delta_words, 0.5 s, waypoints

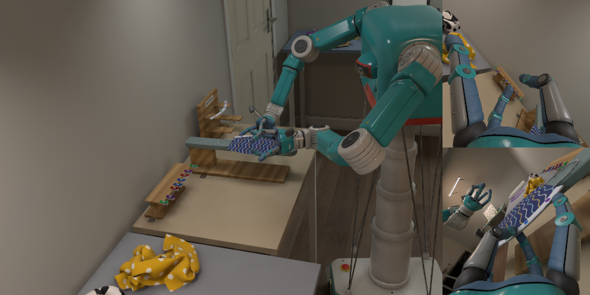R 63 862 1656, -34 1 -94, 1 100 1, 0, tips 0 -6 123, 76 0 121, 0 6 123, -76 0 122. L 29 732 1347, -100 -1 -8, 1 -100 1, 18, tips 0 16 123, 94 0 111, 0 -16 123, -94 0 111. Base. Camera 988, -5 48 88, 99 10 0

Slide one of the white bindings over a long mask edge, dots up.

R near 1 open 21t500488500i511500494m500512500r489500495 L right 0 open 1t500500500i503500497m500500500r497500497 B500500500
